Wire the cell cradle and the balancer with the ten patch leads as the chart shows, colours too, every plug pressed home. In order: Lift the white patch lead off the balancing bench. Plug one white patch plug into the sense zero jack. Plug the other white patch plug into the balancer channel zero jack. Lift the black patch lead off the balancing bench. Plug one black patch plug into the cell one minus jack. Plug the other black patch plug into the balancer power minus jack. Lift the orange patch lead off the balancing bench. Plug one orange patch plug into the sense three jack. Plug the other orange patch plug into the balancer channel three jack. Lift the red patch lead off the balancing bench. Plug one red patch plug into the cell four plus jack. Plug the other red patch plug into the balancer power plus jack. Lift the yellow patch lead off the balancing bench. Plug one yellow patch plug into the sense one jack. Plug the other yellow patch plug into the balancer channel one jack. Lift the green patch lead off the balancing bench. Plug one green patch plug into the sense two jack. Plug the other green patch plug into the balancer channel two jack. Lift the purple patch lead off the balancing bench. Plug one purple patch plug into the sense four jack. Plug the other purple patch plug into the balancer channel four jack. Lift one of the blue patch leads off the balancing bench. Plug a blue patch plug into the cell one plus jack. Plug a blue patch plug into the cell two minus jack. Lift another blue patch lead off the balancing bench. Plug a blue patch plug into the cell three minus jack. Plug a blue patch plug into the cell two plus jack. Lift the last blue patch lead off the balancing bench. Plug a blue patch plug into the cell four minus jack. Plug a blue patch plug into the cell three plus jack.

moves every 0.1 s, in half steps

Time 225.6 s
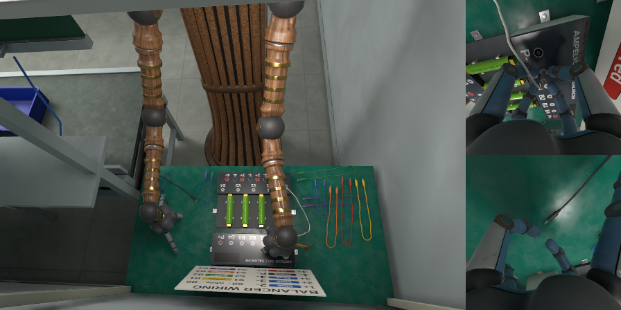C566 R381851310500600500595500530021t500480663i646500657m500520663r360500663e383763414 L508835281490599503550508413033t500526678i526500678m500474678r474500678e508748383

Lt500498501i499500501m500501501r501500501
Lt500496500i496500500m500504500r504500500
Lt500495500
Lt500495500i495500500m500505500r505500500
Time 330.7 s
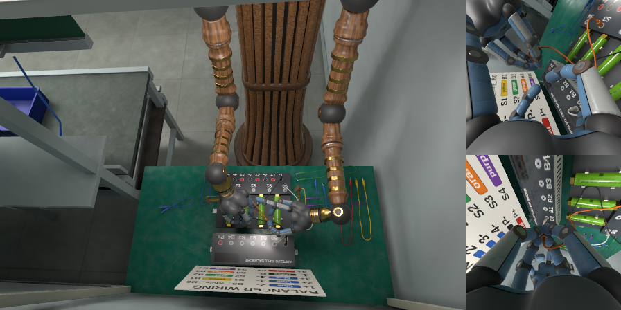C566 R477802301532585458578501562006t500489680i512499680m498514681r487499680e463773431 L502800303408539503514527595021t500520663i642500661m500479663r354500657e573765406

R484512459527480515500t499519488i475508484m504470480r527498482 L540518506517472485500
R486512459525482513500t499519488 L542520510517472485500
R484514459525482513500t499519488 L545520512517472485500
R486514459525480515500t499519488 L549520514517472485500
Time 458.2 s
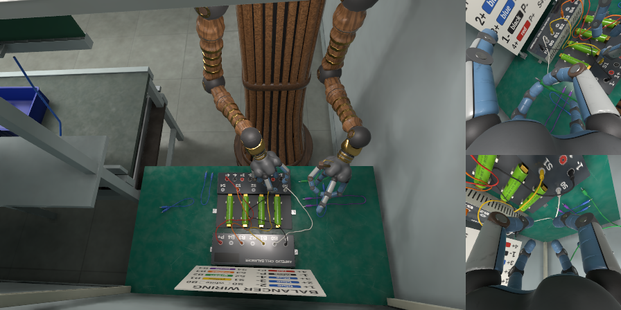C566 R511809345533587463594465501060t500460679i540500679m500540679r461500678e445776462 L554792323451565441414474544005t500512662i616500677m501487662r384500677e581777464

L506454464497480532500
L506456464497482532500
L506456466499484532500
L507454468500484534500
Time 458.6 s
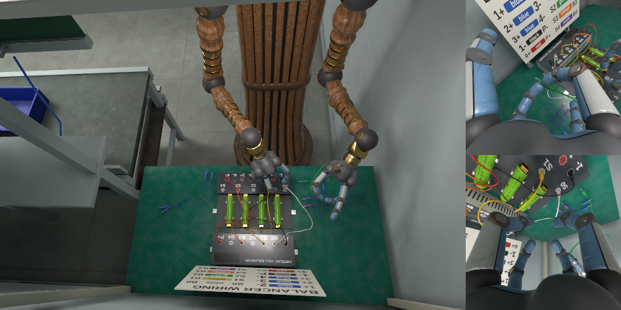C566 R511809345533587463594465502060t500460679i540500679m500540679r461500678e445776462 L555781314445551434418453531005t500512662i616500677m501487662r384500677e581777459

L505454472500486534500
L503454476500486534500
L503454480500486536500
L503454484500488536500
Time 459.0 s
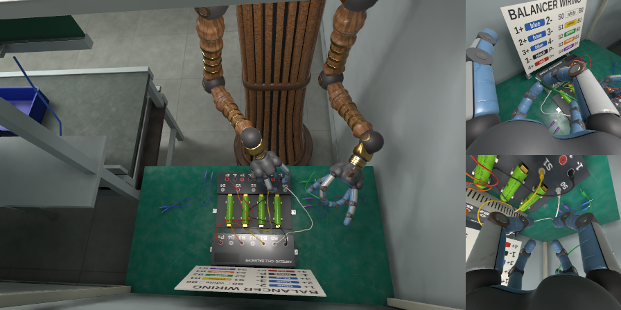C566 R511809345533587463594465502060t500460679i540500679m500540679r461500678e445776462 L556770308441536428431431522005t500512662i616500677m501487662r384500677e581777457

L503454488502490536500
L502454490502492536500
L500454490502492536500
L500454492504492536500
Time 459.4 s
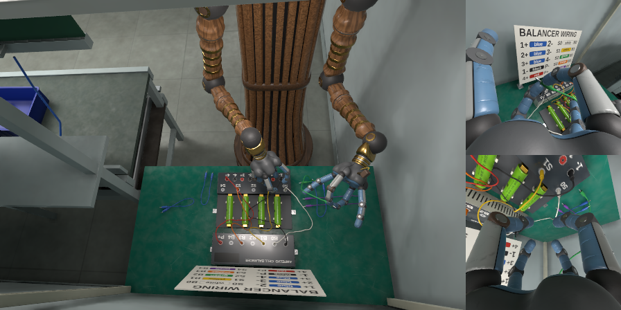C566 R511809345533587463594465502060t500460679i540500679m500540679r461500678e445776462 L556760305438521424451414516005t500512662i616500677m501487662r384500677e582777455

L502452494506492536500
L502448494508494536500
L500448494510496536500
L500448494512496536500
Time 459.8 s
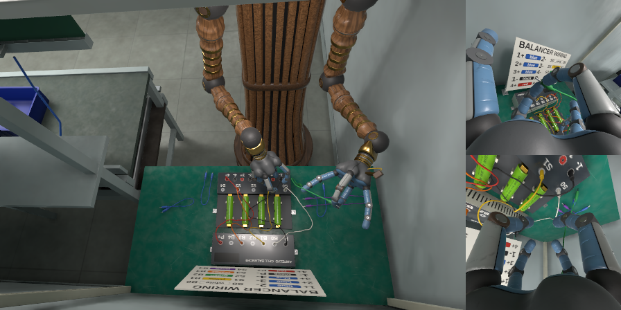C566 R511809345533587463594465502060t500460679i540500679m500540679r461500678e445776462 L556748302438509422476403507005t500512662i616500677m501487662r384500677e582777454

L500448496514496533500
L500448498514498533500
L500454500511498528500
L500464500507498522500
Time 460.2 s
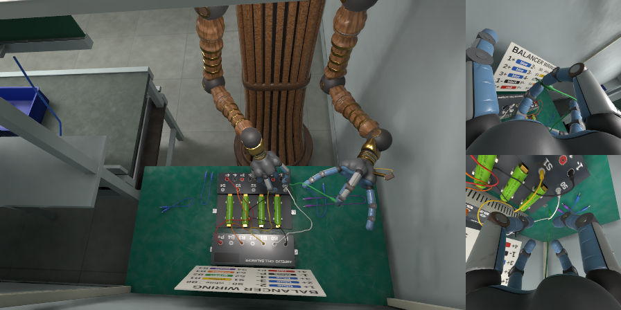C566 R511809345533587463594465502060t500460679i540500679m500540679r461500678e445776462 L557737301438503422500400496005t500512662i616500677m501487662r384500677e583777451

L500478500505498514500
hold
hold
hold
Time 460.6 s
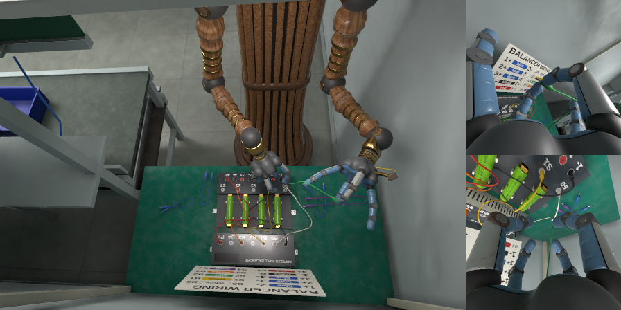C566 R511809345533587463594465502060t500460679i540500679m500540679r461500678e445776462 L557735301439501421507400494005t500512662i616500677m501487662r384500677e583777450

hold
L500498504
R498500500
L500498504
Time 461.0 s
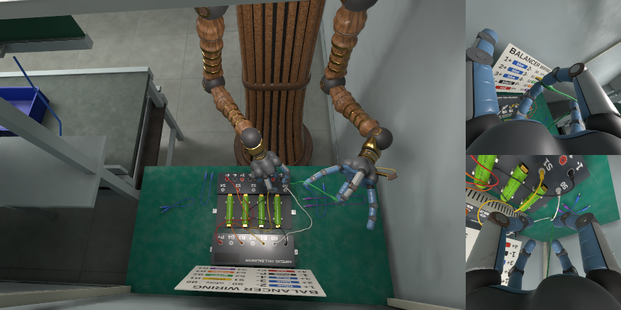C566 R511809345533587463594465502060t500460679i540500679m500540679r461500678e446776462 L557735301439501421506400494005t500512662i616500677m501487662r384500677e583777450

hold
hold
hold
hold
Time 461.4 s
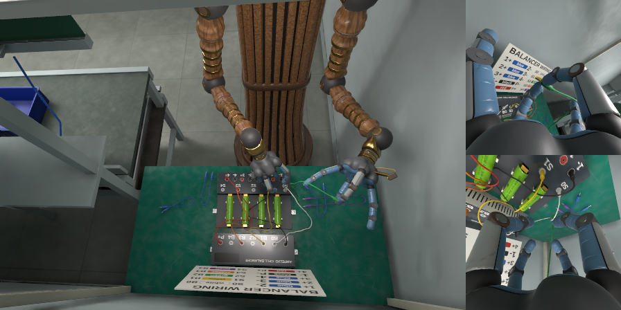C566 R511809345533587463594465502060t500460679i540500679m500540679r461500678e446776462 L557735301439501421506400494005t500512662i616500677m501487662r384500677e583777450

hold
L504498502506500496500
L510500500514500489500
L514500497519500485500
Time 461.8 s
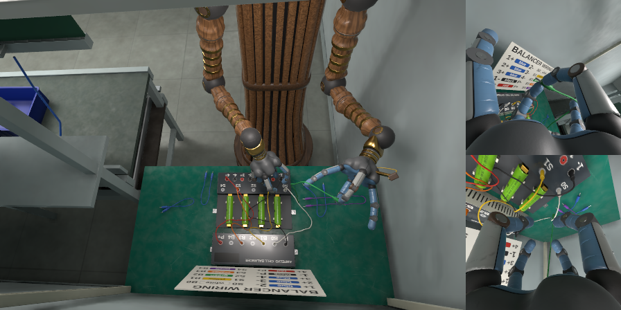C566 R511809345533587463594465502060t500460679i540500679m500540679r461500678e446776462 L558735301439507421503401489005t500512662i616500677m501487662r384500677e583777448

L518502497525500481500
L520502497527500479500
L520502495529500479500
L520502495529500477500
